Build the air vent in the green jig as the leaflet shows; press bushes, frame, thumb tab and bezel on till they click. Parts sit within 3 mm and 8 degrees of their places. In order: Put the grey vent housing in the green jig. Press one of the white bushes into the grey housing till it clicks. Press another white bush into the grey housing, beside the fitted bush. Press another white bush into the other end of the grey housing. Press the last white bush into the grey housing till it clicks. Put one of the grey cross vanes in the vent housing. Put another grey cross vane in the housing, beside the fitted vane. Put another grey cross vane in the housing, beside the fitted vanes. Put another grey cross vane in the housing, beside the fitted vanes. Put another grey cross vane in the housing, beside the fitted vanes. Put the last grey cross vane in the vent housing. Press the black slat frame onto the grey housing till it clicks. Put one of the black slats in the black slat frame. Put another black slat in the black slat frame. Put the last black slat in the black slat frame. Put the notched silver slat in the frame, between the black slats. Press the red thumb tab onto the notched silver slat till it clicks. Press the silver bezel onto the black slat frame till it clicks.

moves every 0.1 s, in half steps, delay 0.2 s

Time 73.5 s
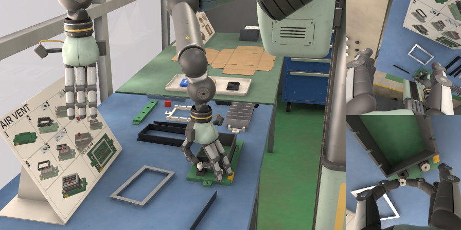C523 R516658534499600500578501438011t500483629i523582644m500513630r477578645e508552599 L450586485500600500494500600126t500576645i523426647m500426647r477426647e504486441

hold
hold
R502502502
R502506502
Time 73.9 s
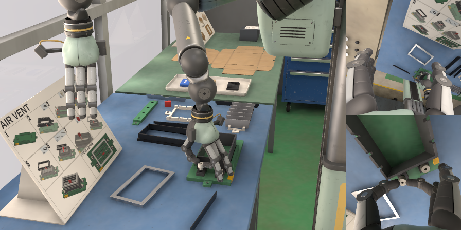C523 R517658535499600500578501438011t500483629i523582644m500513630r477578645e508552599 L450586485500600500494500600126t500576645i523426647m500426647r477426647e504486441

R502510502
R502510502
R502510500
R502508500e506516499
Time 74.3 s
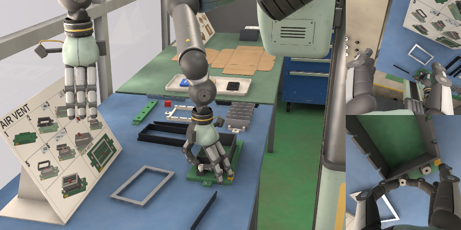C523 R517660535499600500578501438011t500483629i523582644m500513630r477578645e508553599 L450586485500600500494500600126t500576645i523426647m500426647r477426647e504486441

Re504514501
hold
hold
hold
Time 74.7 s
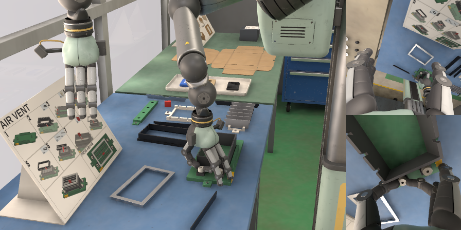C523 R517662535499600500578501438012t500483629i523582644m500513630r477578645e509556599 L450586485500600500494500600126t500576645i523426647m500426647r477426647e504486441

R502504502
R502508502
R502510502t500518489m500470474
R502514502
R502518502
R503520504502500500500t500519488m500471478
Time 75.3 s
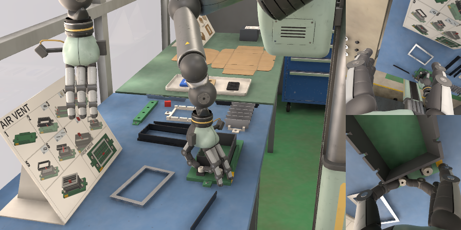C523 R517662535499600500578501438012t500483628i523582644m500513630r477578645e509556599 L450586485500600500494500600126t500576645i523426647m500426647r477426647e504486441

R503520504e508520498
R502520502e509524502
R502520502500500502500e506520501
R502518502e505514497
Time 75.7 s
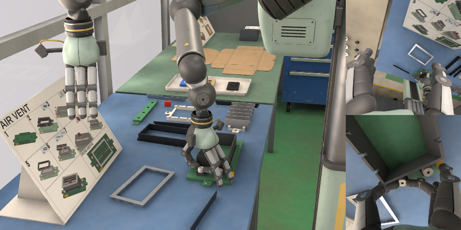C523 R517662535500600500579501438012t500483627i523583643m500513629r477578645e510557600 L450586485500600500494500600126t500576645i523426647m500426647r477426647e504486441

R502512502e506514499
R502506502e506516499
R502500502
R502496502
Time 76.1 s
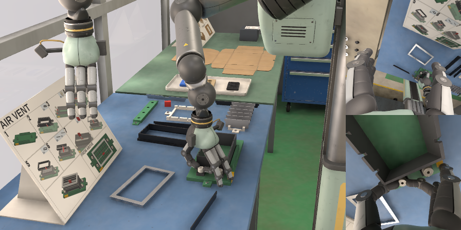C523 R517662535500600500579500438012t500483628i523583643m500513629r477578645e510559600 L450586485500600500494500600126t500576645i523426647m500426647r477426647e504486441

R502494502
R502492502
R502492502
hold
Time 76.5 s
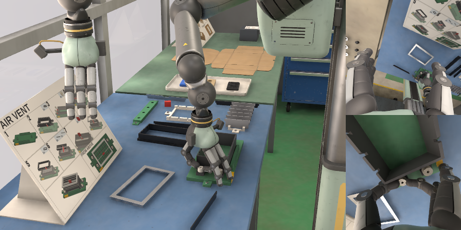C523 R517662535499600500578501438012t500483628i523582644m500513630r477578645e510559601 L450586485500600500494500600126t500576645i523426647m500426647r477426647e504486441

hold
R502498502
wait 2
R502500502
R502502502t500519487m500471476
R502504502
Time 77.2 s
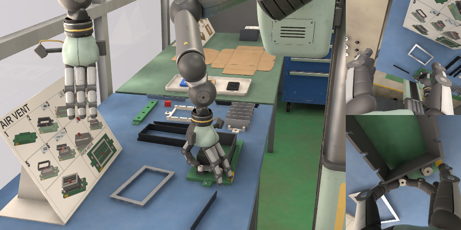C523 R517661535499600500578501438012t500483628i523582644m500513630r477578645e510559601 L450586485500600500494500600126t500576645i523426647m500426647r477426647e504486441

hold
R504500501
R504500501
hold
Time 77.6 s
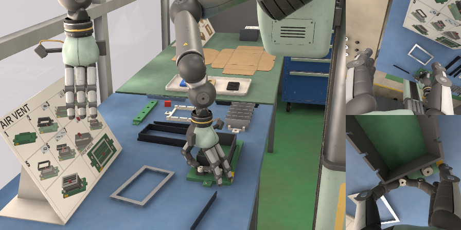C523 R517662535499600500578501438012t500483628i523582644m500513630r477578645e510559601 L450586485500600500494500600126t500576645i523426647m500426647r477426647e504486441

hold
R502500502t500515491m500476483
R502502502t500505497m500491495
Rt500499500m500499500
Rm500501500
R502500502t500499500
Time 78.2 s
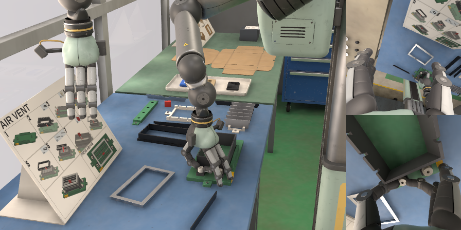C523 R517662535499600500579501438012t500483628i523582644m500512630r477578645e510560601 L450586485500600500494500600126t500576645i523426647m500426647r477426647e504486441

Rt500499500m500501500
R502498502t500497500m500503500
R502494502t500493500i500505497m500508500r500508496
R502486502t500492500i500513491m500509500r500516491
R502476502t500496500i500516489m500506500r500517490
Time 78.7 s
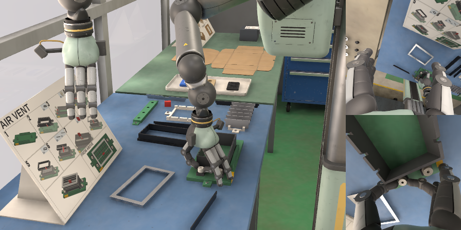C523 R517662535499600500579501438017t500481628i523582644m500515631r477578645e510560601 L450586485500600500494500600126t500576645i523426647m500426647r477426647e504486441

R502462502i500513491r500515490
R502448500t500500501i500509493r500510492
R502446500i500505496r500507495e487456497
R502448502i500502498e486444491
